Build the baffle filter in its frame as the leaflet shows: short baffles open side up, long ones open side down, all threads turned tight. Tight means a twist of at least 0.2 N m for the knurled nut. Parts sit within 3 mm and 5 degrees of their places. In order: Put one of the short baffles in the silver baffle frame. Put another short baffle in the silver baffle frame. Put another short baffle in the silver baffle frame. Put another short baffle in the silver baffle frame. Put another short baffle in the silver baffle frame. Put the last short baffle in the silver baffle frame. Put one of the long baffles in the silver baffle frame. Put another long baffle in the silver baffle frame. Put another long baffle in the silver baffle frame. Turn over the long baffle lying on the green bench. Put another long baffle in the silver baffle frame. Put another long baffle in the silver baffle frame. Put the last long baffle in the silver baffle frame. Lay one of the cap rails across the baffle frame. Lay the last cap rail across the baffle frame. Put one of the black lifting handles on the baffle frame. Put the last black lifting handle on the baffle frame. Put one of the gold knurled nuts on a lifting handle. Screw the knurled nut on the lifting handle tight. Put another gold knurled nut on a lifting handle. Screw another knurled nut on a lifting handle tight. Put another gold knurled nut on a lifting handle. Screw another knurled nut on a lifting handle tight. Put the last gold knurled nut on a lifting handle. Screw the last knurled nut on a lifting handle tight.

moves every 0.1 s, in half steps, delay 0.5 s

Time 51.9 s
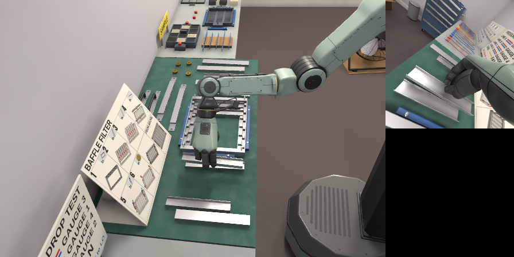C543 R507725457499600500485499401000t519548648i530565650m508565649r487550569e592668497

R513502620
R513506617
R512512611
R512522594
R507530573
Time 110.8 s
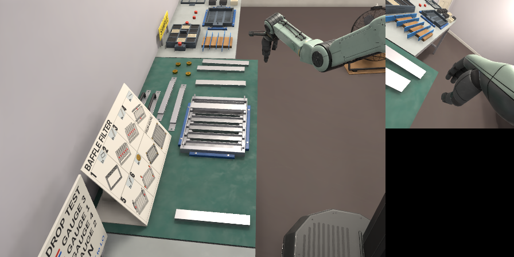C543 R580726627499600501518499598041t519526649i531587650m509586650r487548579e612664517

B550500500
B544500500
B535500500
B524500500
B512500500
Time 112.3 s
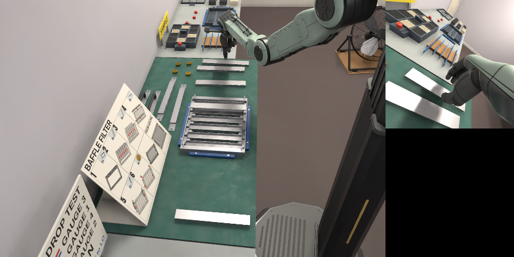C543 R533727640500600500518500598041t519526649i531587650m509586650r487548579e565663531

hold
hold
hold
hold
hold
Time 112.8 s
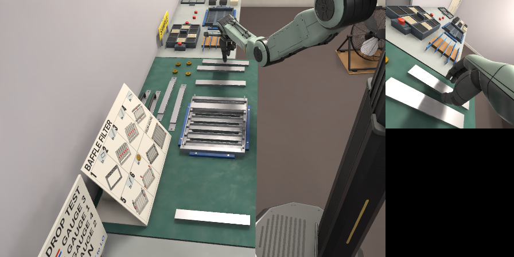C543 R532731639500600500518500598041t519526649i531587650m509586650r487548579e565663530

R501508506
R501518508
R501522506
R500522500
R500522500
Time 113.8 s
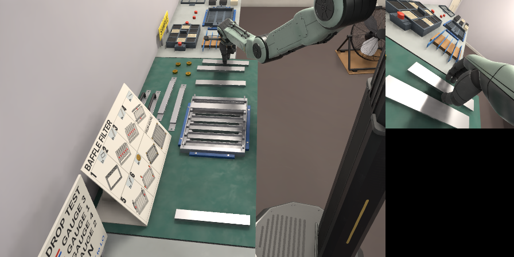C543 R532737640500600500518500598041t519526649i531587650m509586650r487548579e564661532

hold
R500502500
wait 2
Rt501503499i500497499m500499500
Rt500506500i500494500m500495500
hold
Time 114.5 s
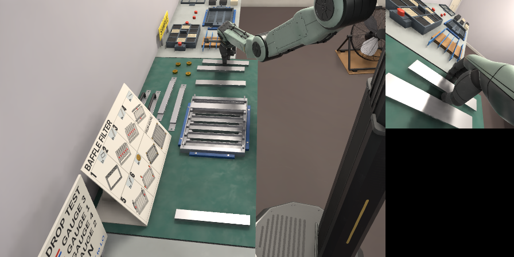C543 R532739640500600500518500598041t519526649i531587650m509586650r487548579e564660533

Rt500504500i500495500m500495500
Rt500502500i500498500m499500500
Rt501508498i499496499m499497499r500500499
Rt501516496i499493498m500494498r500500496
Rt502521494i499490497m500491497
Rt502519495r500500496
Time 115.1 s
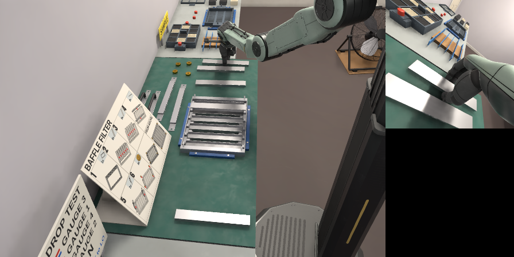C543 R532739640500600500518500598034t519529649i531582650m509582650r487548579e564660533

Rt502519495i499489497m499490497r500500497
Rr500500497
Rr500501497
R500498500
R501488498t501519495m500491497r500501497
R500472497
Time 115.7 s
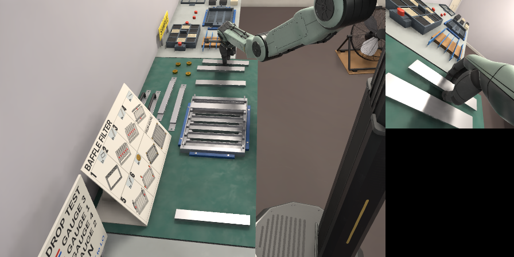C543 R532739640500600500518500598031t519531648i531581650m508581650r487548574e564660533

R498460486r500501497
R495452472
R495458455
R491466440r500501499
R488476430
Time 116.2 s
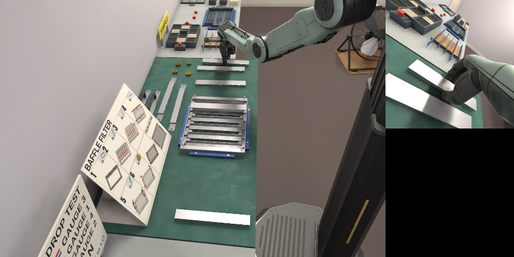C543 R532738640500600500518500598031t519531649i531581650m508581650r487550570e564661533

R488482420500498500500
R485488404
R484492391
R482496384498498499500
R481500381
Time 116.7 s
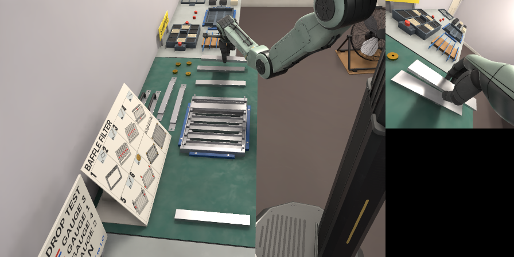C543 R530727629500600501518499598030t519531649i531581650m508581650r487551567e566671522

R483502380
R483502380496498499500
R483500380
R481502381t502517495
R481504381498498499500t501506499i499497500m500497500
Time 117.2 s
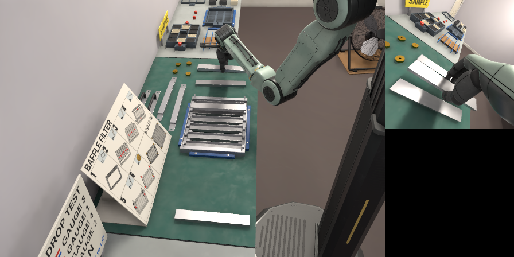C543 R526724600500600502517498599030t519531649i531581650m508581650r487551567e571685500

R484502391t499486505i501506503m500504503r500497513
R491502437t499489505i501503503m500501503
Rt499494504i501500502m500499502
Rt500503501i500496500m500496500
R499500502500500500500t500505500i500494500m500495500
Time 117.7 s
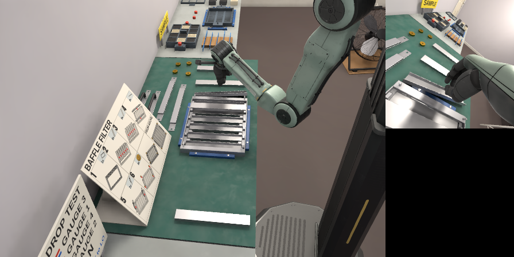C543 R521724567500600501516499599002t521550644i530570647m508572647r487551567e578692479

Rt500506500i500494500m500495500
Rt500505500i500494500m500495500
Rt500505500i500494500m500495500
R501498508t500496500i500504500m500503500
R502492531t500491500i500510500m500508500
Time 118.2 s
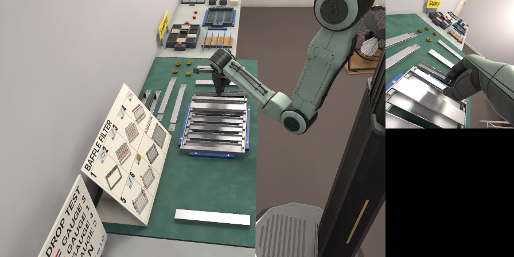C543 R520724556500600501515499599010t520542649i531571650m508571650r487548580e583693472

R505488558500498500500t500488500i500513500m500512500
R507492586t500488500i500512500m500511500
R507500603497498500500t500489500i500511500m500511500
R507506611t500490500i500509500m500510500
R509512605500498500500m500506500
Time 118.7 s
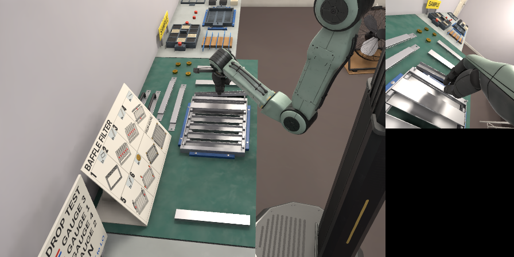C543 R520724557500600501515499599002t520546649i531566650m508567650r487548580e582693472

R508524582
R504534557
R502536531504498501500
R502530511
R500516500502500501500
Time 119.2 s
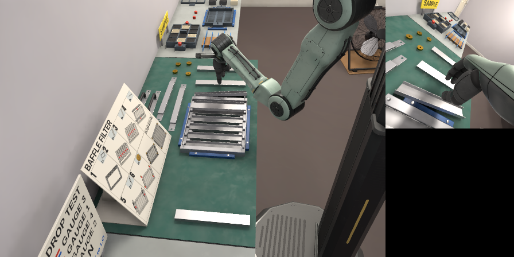C543 R522724583500600499513501599037t520528649i531585650m508585650r487548580e574690486

hold
hold
hold
hold
R498516499
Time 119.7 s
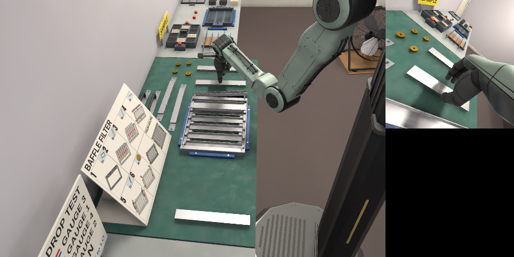C543 R523732594500600500512500599041t520526649i531586650m508586650r487548580e572687494

R498530499
R500536497
R500532500
R500518500
hold
hold
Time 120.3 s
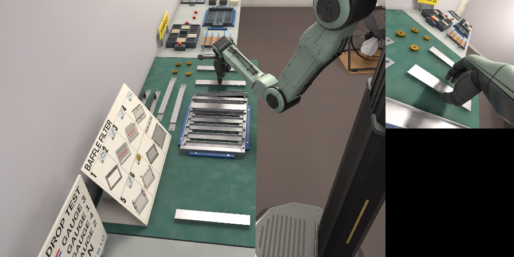C543 R523734594500600500512500599041t520526649i531586650m508586650r487548580e572687494

Rt500505500i500495500m500497500
Rt500506500i500494500m500495500
Rt500506500i500493500m500495500
Rt500501500i500499500m500495500
R500502500t500507498i499495498m500498499r500500499
Rt501515496i499492497m500495497r500500496
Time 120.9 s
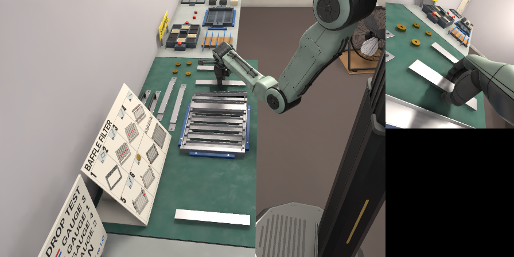C543 R523739594500600500512500599041t520526649i531586650m508586650r487548580e573688493

Rt502521494i499489497m500493497
Ri499490498r500500496
Rr500500497
Rm499492497r500500497
Rr500500497
Rr500501497
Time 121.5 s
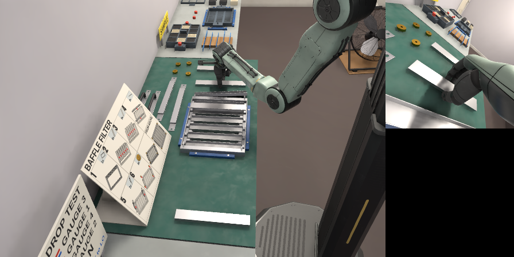C543 R523739594500600500512500599032t520530649i531581650m508581649r487548578e573688493

R500494500
R500482500t502519495r500501497
R497464493
R498448479
R496446453r500501498
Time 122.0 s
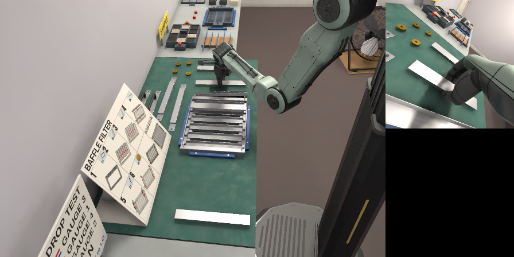C543 R523739594500600500512500599031t520531648i531581650m508582649r487548573e573688493

R492454421
R489468399
R487482390498502499500
R490494387
R490500387
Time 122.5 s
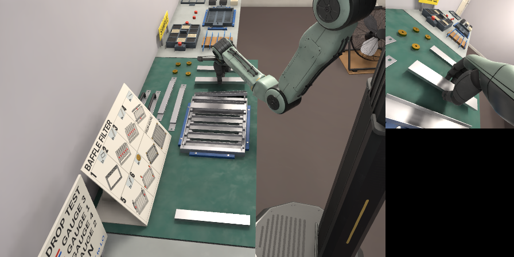C543 R522732592500600500512500599031t520532648i531581650m508582649r487550569e573688492

R488502389498500499500
R489502391
R489508401
R491516420
R495522442
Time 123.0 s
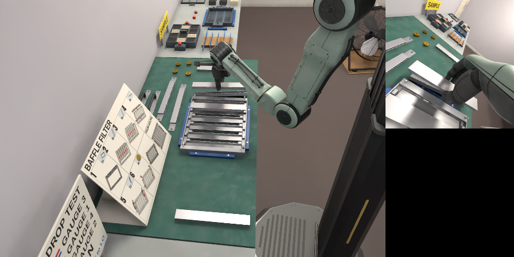C543 R520724565500600501513499599031t520532648i531581650m508582649r487551567e579692477

R497524466497502500500
R497520483
R499510494
hold
hold
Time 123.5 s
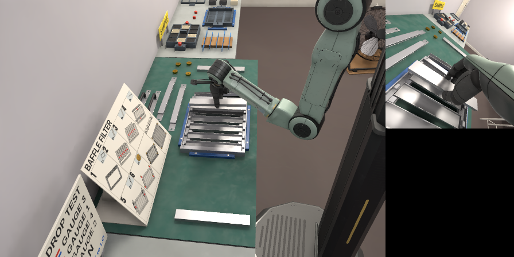C543 R517726538500600502513498599031t520532648i531581650m508582649r487551567e589694466

hold
hold
R501502496512500496500
R501506491525500493500
R500510493517500493500
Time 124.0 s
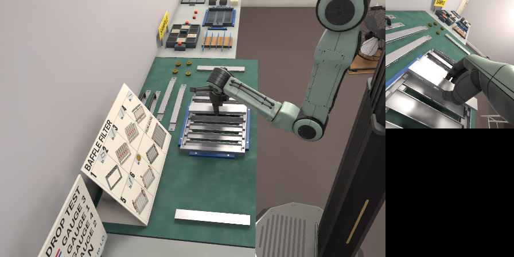C543 R516730533500600500514500599031t520532648i531581650m508582649r487551567e591694464

R497512498506500495500
R494512501500500497500
R493508503
R497508500499500504500
R502512497501500508500
R504512498501500508500
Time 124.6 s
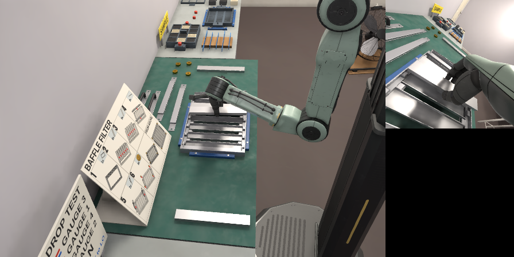C543 R517731532504599512514488598031t520532648i531581650m508582649r487551567e593694463

R504510501501498506500
R503508500500498503500
R501506498
hold
hold
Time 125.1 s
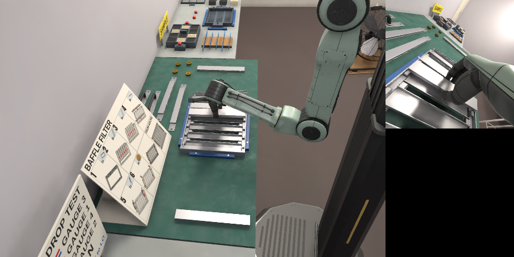C543 R516734532502599512514488598031t520532648i531581650m508582649r487551567e593694463

hold
Rt502518496i498488497m500492498r500501500
hold
hold
hold
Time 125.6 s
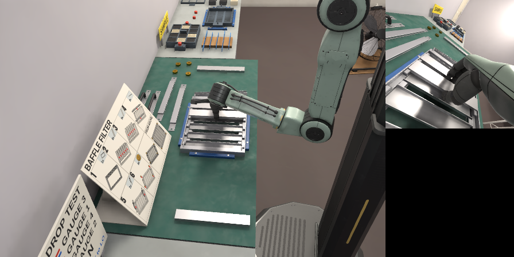C543 R516736532499599513514487598031t520532648i530582650m508582649r487551567e596694462

Rt501509498i500494499m500496499
R500502500500502500500t500500499i500499500m500499500
Rt500499500i500501500m500501500
R500500497
R500494497t500499500i500501500m500501500
R500486500m500501500
R500474500t500496500i499503499m500503499
R500466500500498500500r500500501
R500478500i500502500m500502500r500498505
Rm500500501r500497508
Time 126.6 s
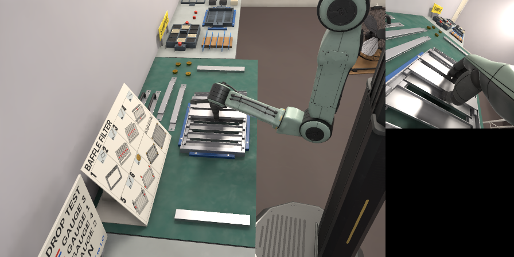C543 R516736532500599513515487598034t520530648i531584651m508584650r487552567e595694462

Rr500497508
Rr500499506
Rr500500504
Rt500495501i500505501m500495497
Rt500484502i497518502m499480484
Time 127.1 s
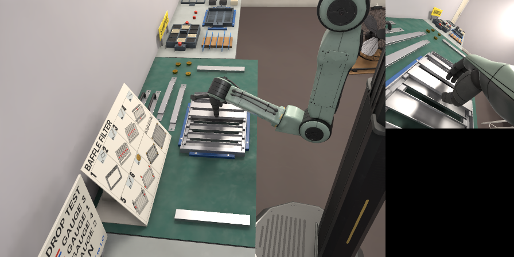C543 R516730532499599513514487598041t520527648i530587650m508587649r487551569e595694462

Rt500472501i493527500m499469463
Rt500469498i493529497m500473454r500500501
Rt500476497i493520496m501488464
Ri495511497m501499480
Rm500500490
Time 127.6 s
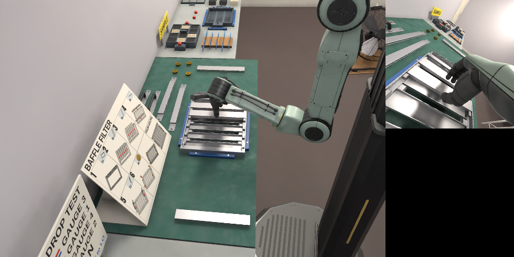C543 R516730532500599513514487598042t520525649i530588651m508585649r487548579e595694462

Ri499501500
Rm500499497
hold
R501492508t500507501i500491502
R503476524497500500500t500511501i500488501
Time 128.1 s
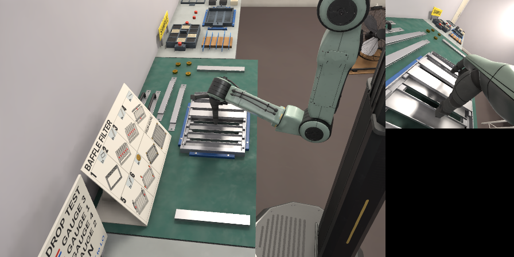C543 R516730532500599513514487598082t519488648i521624649m508553595r487548580e595694462

R504470550496498499500t500513501i500490501
R508478582496494499500t500511500i500492500
R512488604493492500500t500510500i500492500
R513496613493494500500t500505500i500495500
R512498614494494498500t500505500i500495500
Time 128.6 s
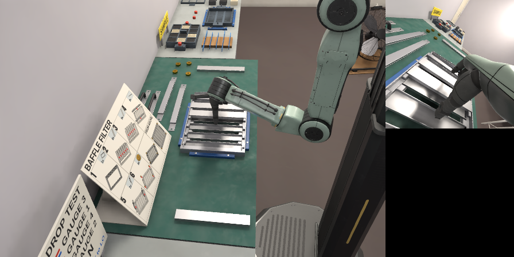C543 R516730533500599513514487598080t519489648i520623649m508552590r487548580e595694462

R513500610494494498500t500501500i500498500
R511502601496494499500t500507500i500492500m500500498r500500498
R510506586497494500500t500501500i500498500m500501500r500499500
R508514565497496500500t500505500i500495500r500500499
R504520540t500499500i500501500m500500501r500500501
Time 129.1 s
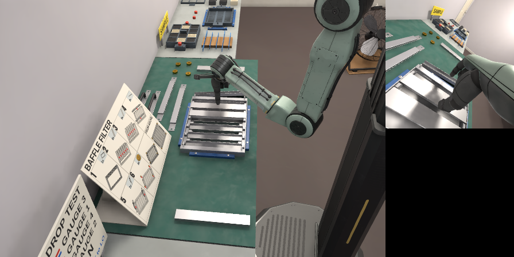C543 R519725555499600506509494599054t520506649i520607650m508552590r487548580e585694470

R502520518
hold
hold
R498500499i500501500
R500500500500498500500
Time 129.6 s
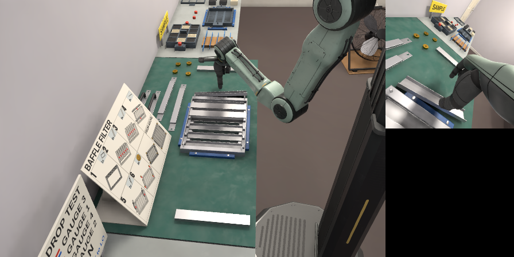C543 R522727581500600500503500600047t520511649i520601650m508553589r487548579e577691485

R500500500
hold
hold
R499512502
R499522502
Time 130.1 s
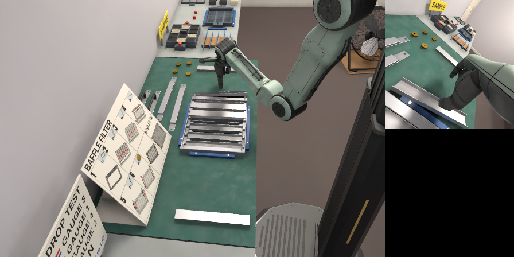C543 R522729583500600500503500600048t520510649i520602650m508552590r487548580e576690486

R499524502
R500524500
R501522498
R500520500
R499514502
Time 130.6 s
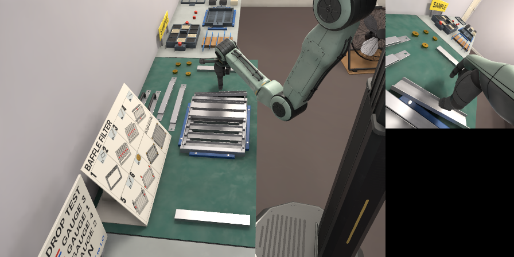C543 R522731583500600500502500600048t520510649i520602650m508552590r487548580e576690486

R499506504
R500502510
R500502510
R501506513
R501506516
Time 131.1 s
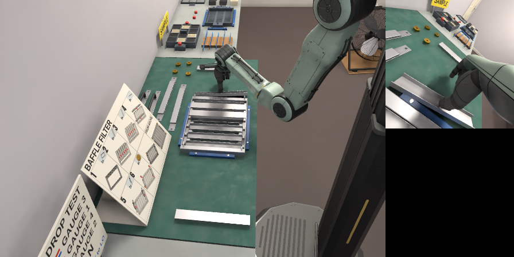C543 R522737584500600500502500600048t520510649i520602650m508552590r487548580e577691485

R500504517
R500504517t500503500
R500504517t500505500
R500502517t500505500
R502502518t500507500
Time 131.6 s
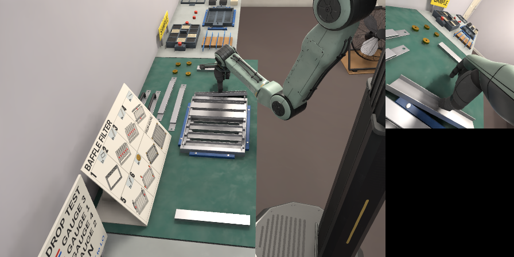C543 R522738586500600500502500600050t520508649i520602650m508552590r487548580e576690487

R500502517t501507500
R500502517
R500502517t500501500
R501500516t500498500
R500498514
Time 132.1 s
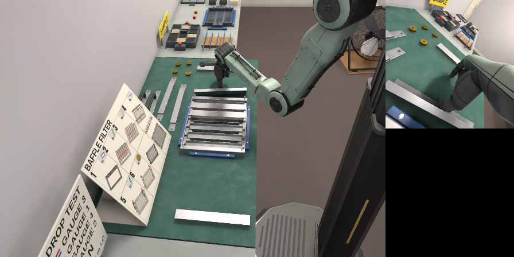C543 R522738591500600499502501600050t519508648i520602650m508552590r487548580e575689490

R500498510t500498500
hold
R500500497
R499498494
hold
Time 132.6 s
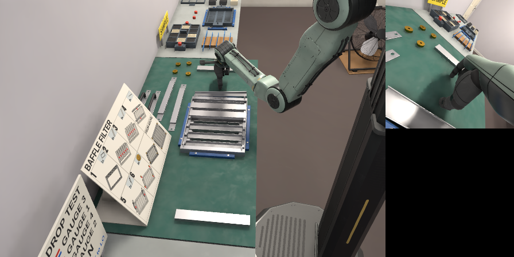C543 R522739596500600500502500600047t520512648i520602650m508552590r487548580e573688493

hold
hold
Rt500499500i500501500m500500501
Rt500494501i502507501m499501513
Rt500487501i506511501m499513537
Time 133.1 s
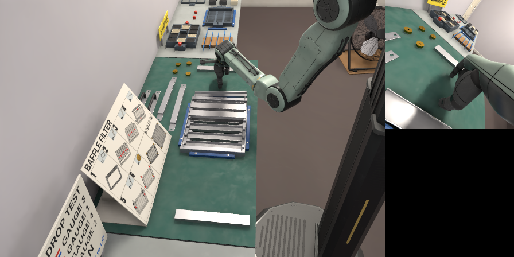C543 R522738596500600500502500600048t520510648i520602650m508552590r487548580e573687494

Rt500487501i507518500m499546554
Rt500485499i507516498m501568543
Rt500489498i506510499m502558520
Rt500493498m501528503
Rm501509499
hold
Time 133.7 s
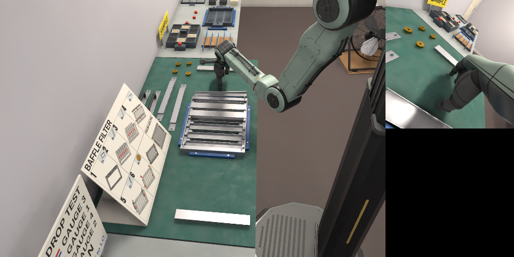C543 R522738596500600500502500600065t520501649i524612651m506558618r487548580e573687494

R501488496t500507501i500498501m500497500
R500466493t500510501i500494500m500493500
R500456473t500512501i500491500m500490500
R500462441500504500500t500511500i500491500m500490500
R500478424500508500500t500511500i500491500m500489500
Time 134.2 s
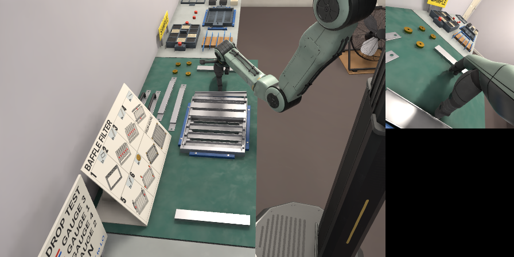C543 R522738596500600500502500600115t520488648i531624650m508624650r487548580e573687494

R499494426498506499500t500511500i500490500m500489500
R497506442498504499500t500511500i500489500m500489500
R499512463498504499500t500511500i500490500m500489500
R501512478t500510500i500490500m500489500
Rt500509500i500490500m500489500
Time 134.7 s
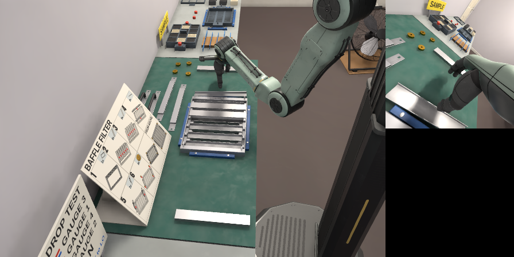C543 R522730587499600501504499600091t520503649i531613650m508613650r487548580e575689489

Rt500508500i500489500m500490500
R500500500t500509500i500489500m500490500
Rt500509500i500489500m500490500
Rt500510500i500489500m500489500
Rt500510500i500489500m500493500
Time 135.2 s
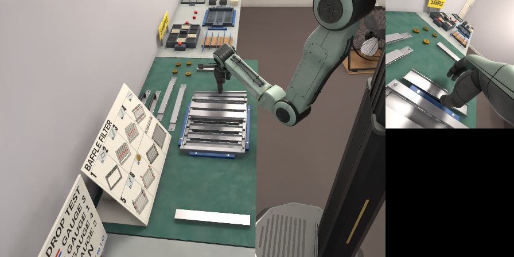C543 R522731575500600500508500600057t520520649i531596650m508595650r487548580e579692480

Rt500504500i500494500m500495500
Rt500504500i500496500m500496500
Rt500502499i500497499m500498499
Rt500509497i499495498m500496498r500500498
Rt500501500i500499500m500499500r500501500
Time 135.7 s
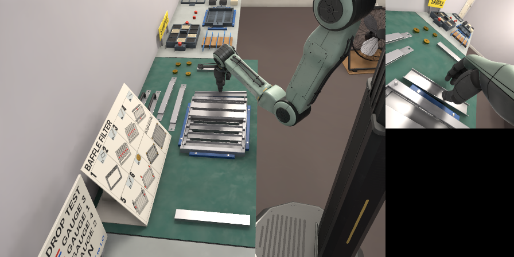C543 R522731575500600500508500600026t520534649i531579650m508578650r487548580e579692480

Rt500504499i500498500m500497500r500500499
Rt501508498i499496499m500496499r500500497
Rt500498500i500502500m500501500r500500501
Rt499495502r500500502
Rm500503501
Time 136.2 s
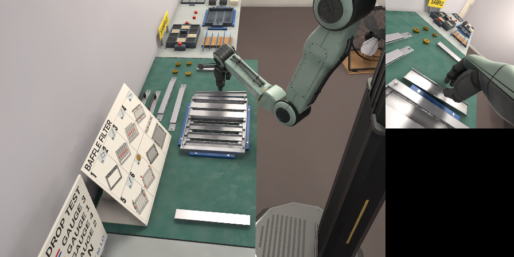C543 R522731575500600500508500600010t520542647i530570649m508572649r487548579e579692480

hold
hold
hold
hold
hold
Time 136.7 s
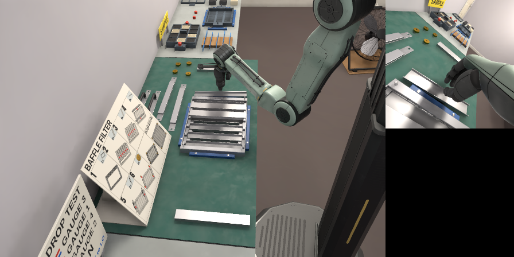C543 R522731575500600500508500600012t519541648i530572650m508572649r487548579e579692480

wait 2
R500510500
R500522500
R500526500
R500524500
R500522500
R503520500
R500512500
R500504500
hold
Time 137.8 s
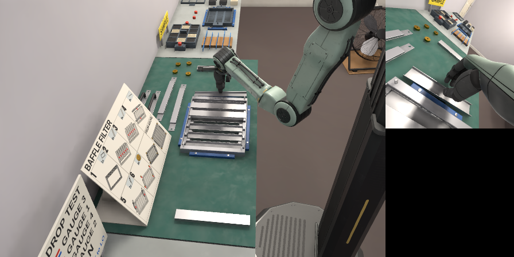C543 R522735575500600500508500600014t519540649i531573650m508573649r487548580e579692480

hold
Rt501505499i500497500m500497500
Rt501507499i500496500m500496500
Rt500506500i500496500m500496500
Rt500504500i500496500m500495500
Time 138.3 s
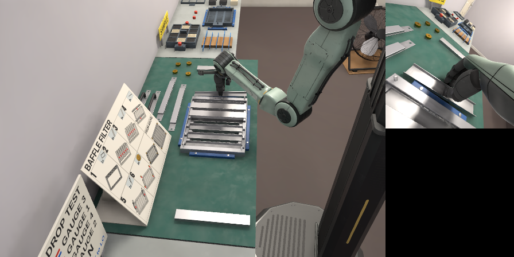C543 R522739575500600500508500600014t519540649i531573650m508573649r487548580e579692480

Rt500503500i500496500m500496500
Rt500505500i500495500m500501500
Ri500501500m500501500
Rt500502499i499499499m500497499r500500499
Rt501505497i499496498m500495498r500500497
Rt501507497i499494498m499494498r500500496
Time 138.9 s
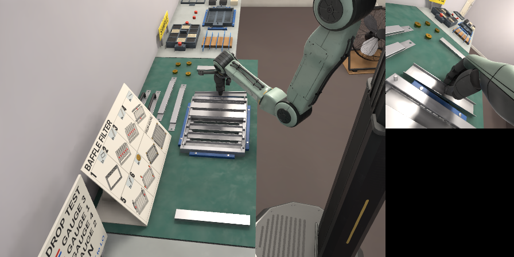C543 R522739575500600500508500600004t519545649i531568650m508568650r487548580e579692480

hold
Rr500500497
Rr500500497
Rm500496498r500500497
R500494500r500501497
